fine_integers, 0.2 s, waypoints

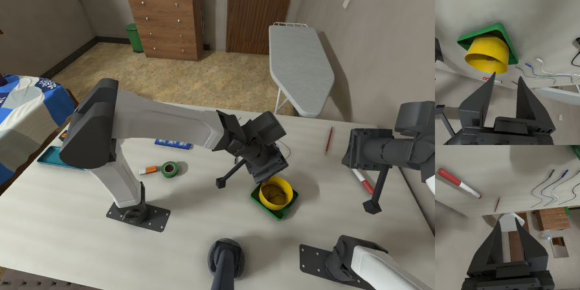R 302 -294 1029, 66 8 -74, -17 99 -5, 30. L 245 -59 961, 27 -56 -79, 88 47 -3, 46. Camera -65 7 1470, 60 15 -78, 24 -97 0
30175,-29446,102925,-2206,24013,218,3035,24490,-5901,96084,13012,21867,-4907,4603

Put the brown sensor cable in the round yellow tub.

30172,-29446,102917,-2208,24015,227,3035,23110,-2921,98227,13003,21839,-4915,6044
